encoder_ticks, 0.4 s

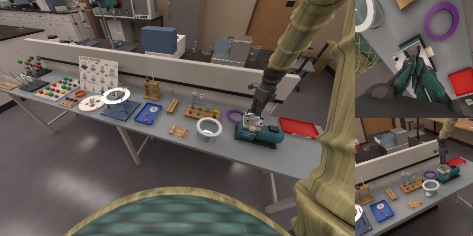R joints 144 2 -23 109 13 -41 124, 654 -437 209, -7 -3 -100, 43 -90 0, 4. Torso joints 625. Base. Head 0 46. Camera 130 -1 695, 70 0 -72, 0 -100 0
3691,2069,1788,3294,2196,1585,3457,4,625,0,0,2048,2049,2570

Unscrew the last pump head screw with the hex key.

3717,2186,1872,3268,1947,1622,3079,0,625,0,0,2048,2049,2570
